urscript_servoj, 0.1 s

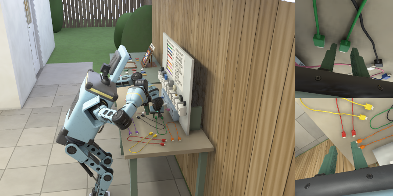R joints 147 66 -80 122 -73 110 -105, 405 -322 252, 20 -6 -98, 30 95 1, 30. L joints 132 -5 -116 71 -80 97 -23, 529 36 27, 4 51 -86, -100 7 0, 30. Torso joints 376. Base. Camera 134 -2100 1160, 14 90 -41, 99 -15 0
servoj([2.5583, 1.1555, -1.4031, 2.1240, -1.2771, 1.9112, -1.8244]) # right
rq_move(186) # right
servoj([2.3009, -0.0950, -2.0276, 1.2414, -1.4036, 1.6957, -0.3973]) # left
rq_move(186) # left
set_torso([0.376])
set_base([0.000, 0.000, 0.0000])

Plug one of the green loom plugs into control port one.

servoj([2.2902, -0.0942, -2.0329, 1.2429, -1.4116, 1.6863, -0.3946]) # left
